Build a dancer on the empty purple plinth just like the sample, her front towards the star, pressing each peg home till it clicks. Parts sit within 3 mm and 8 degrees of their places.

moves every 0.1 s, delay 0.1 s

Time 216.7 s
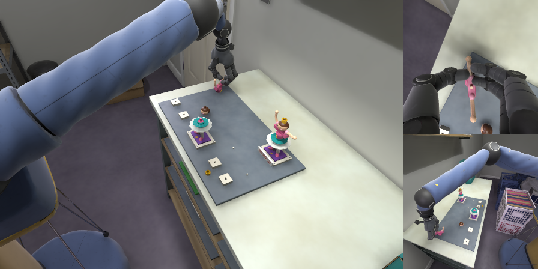C544 R527680527508599510576500435002t500486658i515508659m485513661e495560415

hold
R498505499
R498506498
hold
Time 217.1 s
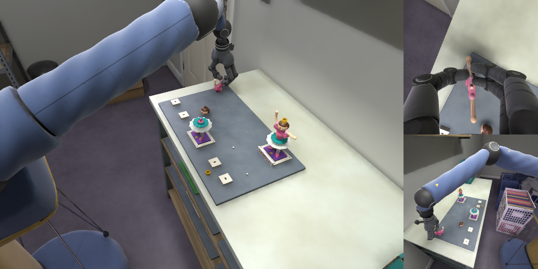C544 R528680527508599510576500435002t500486658i515508659m485513661e495561415

hold
R497507498
R497508497
Ri500492495m500487493
hold
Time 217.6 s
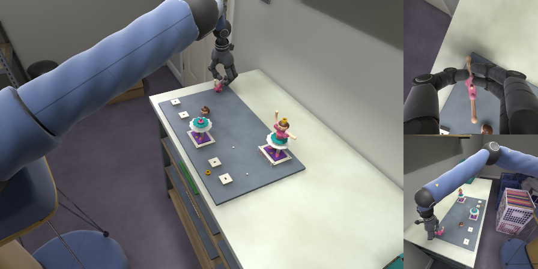C544 R527680527508599510576500435002t500486658i515508659m485513661e495561415

hold
hold
R498504499
R498502500t500510495i500494497m500490496
R498501500t500503498i500498499m500496498
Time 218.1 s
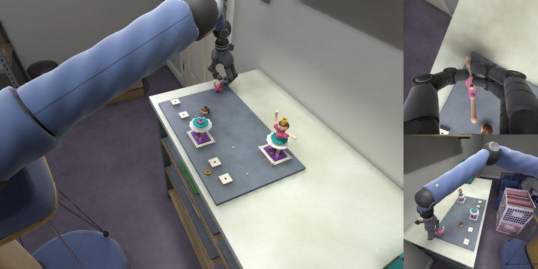C544 R527680527508599510576500435003t500486658i515508659m485513660e495561415

Rt500499500i500501500m500501500
Rt500498500i500502500m500502500
Rt500496500i500504500m500504500
Rt500495500i500505500m500505500
